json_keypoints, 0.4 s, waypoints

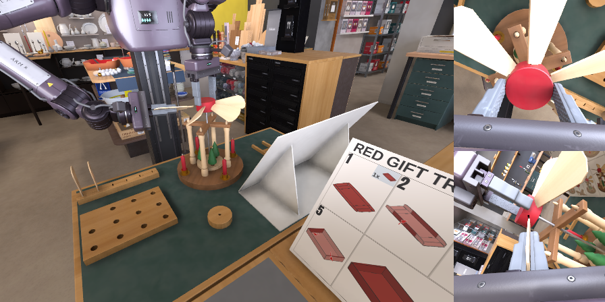R 376 -78 258, 19 98 -6, 55 -16 -82, 2. L 405 27 278, 0 0 -100, 37 -93 0, 63. Base. Camera 1029 -287 483, -73 46 -50, 54 84 -3
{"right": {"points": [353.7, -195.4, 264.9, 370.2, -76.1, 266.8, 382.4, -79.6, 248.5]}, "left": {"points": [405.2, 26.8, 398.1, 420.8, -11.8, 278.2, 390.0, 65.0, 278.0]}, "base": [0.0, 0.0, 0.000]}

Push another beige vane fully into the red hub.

{"right": {"points": [355.6, -185.6, 263.9, 373.7, -66.6, 266.0, 384.9, -69.7, 249.3]}, "left": {"points": [405.5, 26.9, 397.5, 419.2, -7.3, 277.6, 392.0, 60.6, 277.4]}, "base": [0.1, -0.1, 0.000]}
